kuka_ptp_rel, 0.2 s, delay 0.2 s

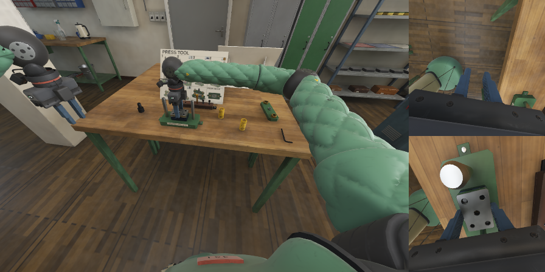R joints 90 30 -86 103 -90 94 3, 753 -18 923, 0 0 -100, 93 -36 0, 56. L joints 107 67 -92 122 102 -97 -64, 623 340 1031, 0 0 -100, 86 -50 0, 26. Torso joints 551. Camera 144 -15 1315, 71 -16 -69, -21 -98 0

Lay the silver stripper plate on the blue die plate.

R: PTP_REL {A1 -0.09, A2 0.09, A3 -0.05, A4 0.06, A5 -0.09, A6 -0.07, A7 -0.04}
R: GRIP(45.5)
